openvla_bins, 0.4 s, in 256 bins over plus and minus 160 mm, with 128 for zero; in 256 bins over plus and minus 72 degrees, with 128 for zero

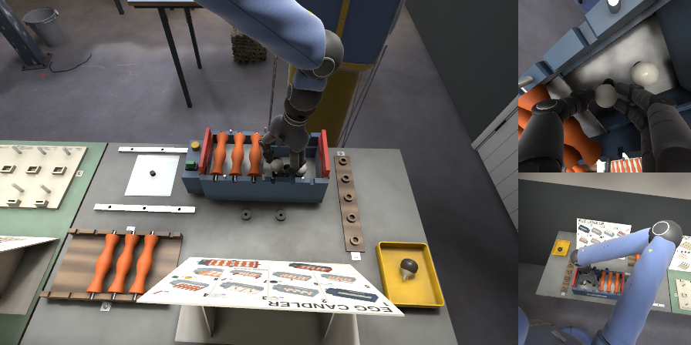R 54 -27 837, -18 56 81, 77 59 -24, 30, tips 0 -27 176, 15 26 178, -15 26 178. Base. Camera 1570, -2 -56 -83

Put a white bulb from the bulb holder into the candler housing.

128 131 132 128 129 129 25 128 128 128 128 128 128 128 128 128 128 128 128
